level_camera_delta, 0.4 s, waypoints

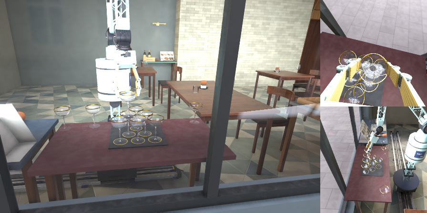R -174 285 1082, 13 90 -42, -96 0 -28, 96. Base. Camera 1340, 1 31 95, 100 -3 0

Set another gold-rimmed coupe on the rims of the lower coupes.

R500502500500500500533 B500500500
